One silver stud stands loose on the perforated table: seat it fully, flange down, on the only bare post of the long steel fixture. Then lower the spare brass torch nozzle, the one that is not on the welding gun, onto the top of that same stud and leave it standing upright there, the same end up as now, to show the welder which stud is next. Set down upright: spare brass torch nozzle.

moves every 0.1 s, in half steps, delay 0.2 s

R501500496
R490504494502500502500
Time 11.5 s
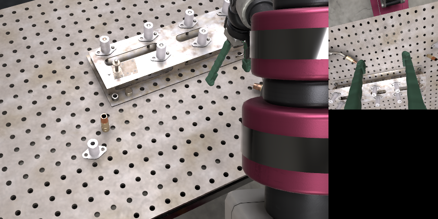C556 R556711417500600500410500456096e564625329

R471510490
R450518486505498503500
R435524484509498504500
R424530480511500506500
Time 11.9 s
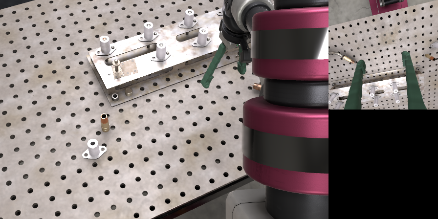C556 R550713416499600502411500455096e563625327

R415532478511500506466
R409534477510498506500
R407536476510498506500
R407536476511498506500
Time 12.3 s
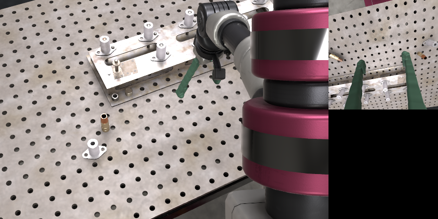C556 R532721412495599510411500455077e559624323

R409534477512498508500
R409536477512498508500
R409536477511498506500
R407534478511498506500
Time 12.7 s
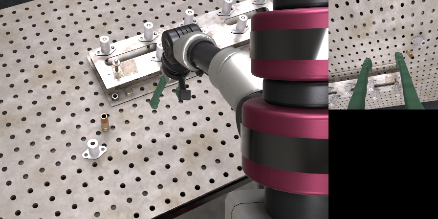C556 R511729408491598518412500453062e554624322

R409534477512498508500
R409538477512498508500
R411542477512498508500
R413546478512498508500
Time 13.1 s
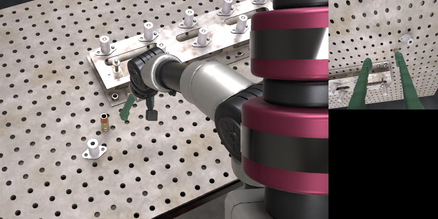C556 R491737403486596526412500452062e546626323

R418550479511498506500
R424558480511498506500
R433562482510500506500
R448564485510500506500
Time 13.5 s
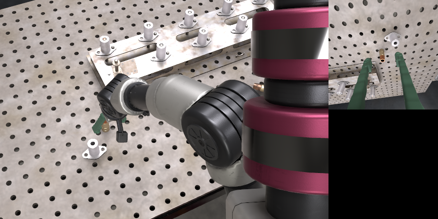C556 R472749399482593533413500451062e533630324

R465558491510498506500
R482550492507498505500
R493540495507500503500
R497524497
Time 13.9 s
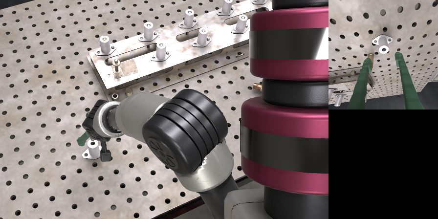C556 R464762397478590538413500451062e520637324

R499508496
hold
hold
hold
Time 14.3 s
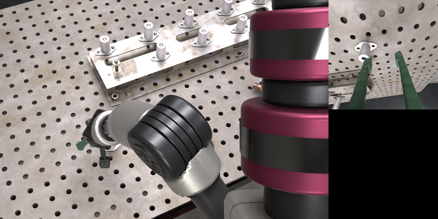C556 R463765397478589539413500451062e516639323

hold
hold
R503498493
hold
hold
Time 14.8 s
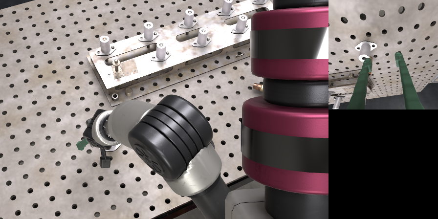C556 R463765397478589539413500451062e516638323

hold
R517498513500498500500
R533498530
R546512543500498500500
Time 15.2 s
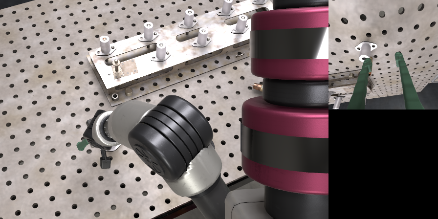C556 R464765398478589539413500450062e517638324

R546530543500496500500
R533548530
R517556513
R506550501
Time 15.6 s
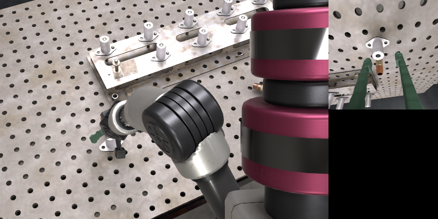C556 R473771407477589539414500449062e521641335

R501534496
R502516498
hold
hold
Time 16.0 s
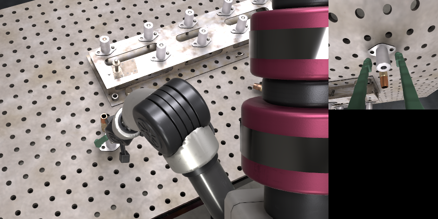C556 R474780407477589538414500449062e517646338

R501498496500500500460
R501498496500500500460
R502498498502500500460
R502498498502500500473
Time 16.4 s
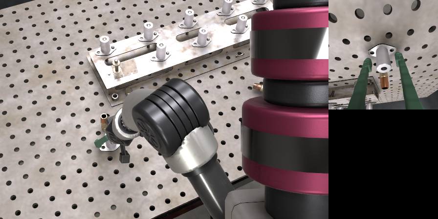C556 R474780407477589538414500449045e517646338

hold
R499498496
hold
hold
hold
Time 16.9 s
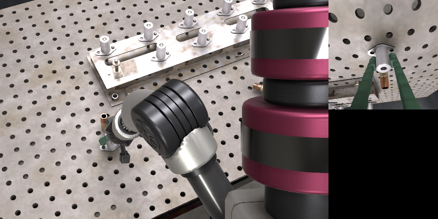C556 R474779407477589539414500449032e516646337

R501480496
R501460496
R501440496
R502426500
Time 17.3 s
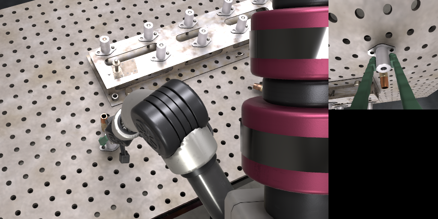C556 R474777407477589539414500449032e518643336

R502410508
R500402520
R502412545
R501430571
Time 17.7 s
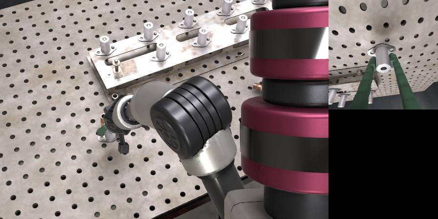C556 R474760409477589539414500449032e530635332

R502452592
R504466602500498502500
R504474603
R503476606
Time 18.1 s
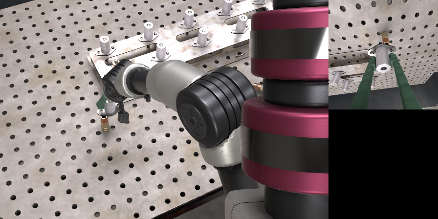C556 R474747426477589539414500449032e537638342

R502480604
R502484604
R504490600
R504500591
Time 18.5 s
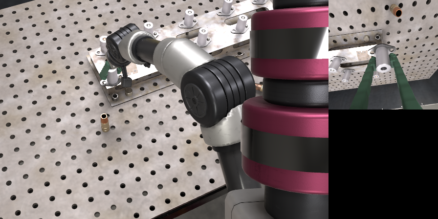C556 R474742450477589538415500448032e538649357

R503520567
R503536542
R502536518502500500500
R500528502
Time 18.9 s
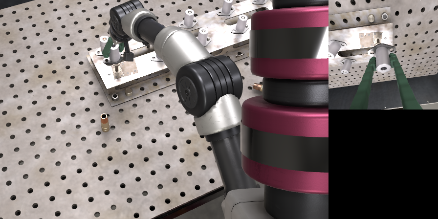C556 R474745468477589538415500448032e536662368

R501514496
hold
hold
hold
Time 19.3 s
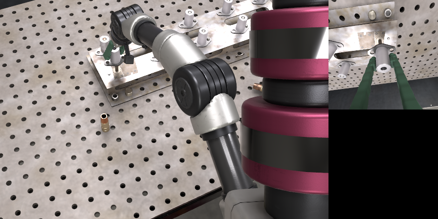C556 R474751470477589539415500448032e535664369

hold
R503500495500496502500
R505504495500494502500
R505508497
R501508496
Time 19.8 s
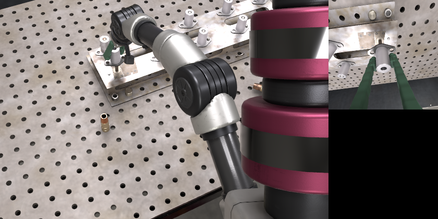C556 R475751470476589538415500447032e536664370

R501508496
R503508493
R503508493
R501508496
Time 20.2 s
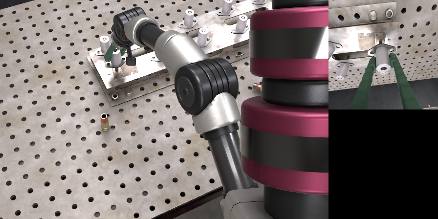C556 R475753470475589538416500446032e536665370

R501508496
R501508496
R501508496
R503508495
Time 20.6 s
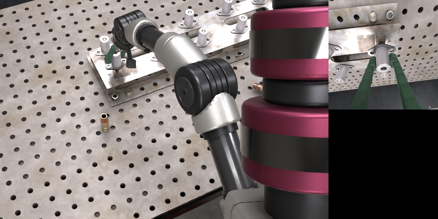C556 R475756470475589538416500446032e536666371

R503508495
R503508495
R501508496
R501508496
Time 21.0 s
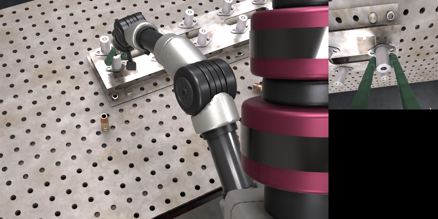C556 R475758470475589538416500446032e536667371

R501508494
R501508494
R503508495
R501508496
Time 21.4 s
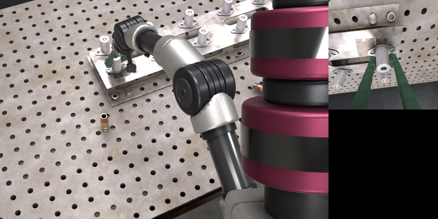C556 R475761470475589538416500446032e535668372

R501508496
R501508496
R503508495
R503508495
